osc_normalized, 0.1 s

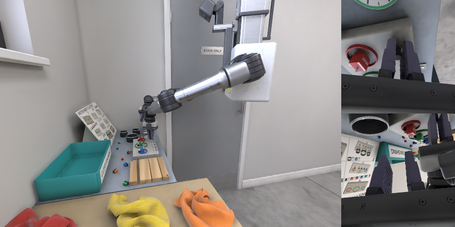R 668 -85 991, 0 71 -71, -100 0 0, 23. L 580 5 902, 0 1 -100, -100 -5 0, 11. Base. Camera 219 973 1292, 21 -95 -22, -98 -22 -1

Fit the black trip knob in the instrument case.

[0.000, 0.000, 0.000, 0.000, 0.000, 0.000, 0.52, -0.006, 0.000, -0.016, 0.000, 0.000, 0.000, 1.00, 0.000, 0.000, 0.000]
